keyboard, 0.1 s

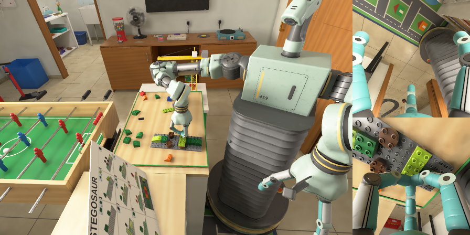R 1 637 666, 0 100 0, 99 0 -15, 0, tips 0 -7 132, 5 2 132, -5 2 133. L 271 447 221, 0 100 0, -84 0 54, 142, tips 0 82 147, 71 -41 147, -71 -41 147. Base. Camera 708, -3 62 78, 100 5 0

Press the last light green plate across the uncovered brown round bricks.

R> thumb 0 -4 3 index 5 2 5 middle -6 3 5
